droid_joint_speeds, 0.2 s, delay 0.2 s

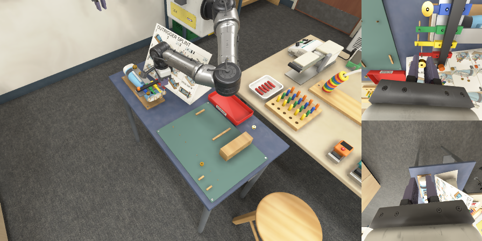R joints 134 74 -124 127 -76 90 -41, 380 -360 341, 0 0 -100, -100 -1 0, 20. L joints 74 51 -87 131 76 -89 66, 375 191 172, 0 0 -100, -24 -97 0, 16. Torso joints 358. Base. Camera 817 871 927, -38 -46 -80, -77 64 -1

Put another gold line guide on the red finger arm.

[0.00, 0.00, 0.00, 0.00, 0.00, 0.00, 0.00, 0.78, -0.08, -0.01, -0.04, -0.03, -0.10, 0.05, -0.01, 1.00, 0.000, 0.000, 0.000, 0.00]
